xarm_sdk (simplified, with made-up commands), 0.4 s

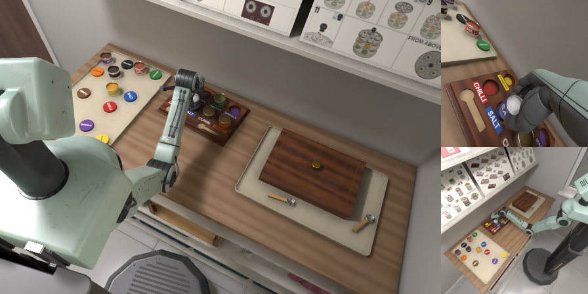R 751 23 74, 1 -9 -100, 98 17 0, 45, tips 19 23 149, 31 86 150, 8 87 150, -13 51 68. Base. Camera -108 -279 1075, 54 10 -83, 26 -96 5
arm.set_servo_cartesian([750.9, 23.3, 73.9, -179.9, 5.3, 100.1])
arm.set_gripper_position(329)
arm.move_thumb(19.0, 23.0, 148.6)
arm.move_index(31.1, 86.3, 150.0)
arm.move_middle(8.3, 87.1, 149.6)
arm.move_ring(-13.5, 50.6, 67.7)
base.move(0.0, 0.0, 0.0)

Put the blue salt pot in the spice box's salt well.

arm.set_servo_cartesian([751.2, 24.2, 62.1, -180.2, 6.9, 100.1])
arm.set_gripper_position(220)
arm.move_thumb(21.3, 52.0, 141.5)
arm.move_index(29.1, 70.8, 146.2)
arm.move_middle(7.9, 73.5, 145.6)
arm.move_ring(-13.5, 50.7, 67.7)
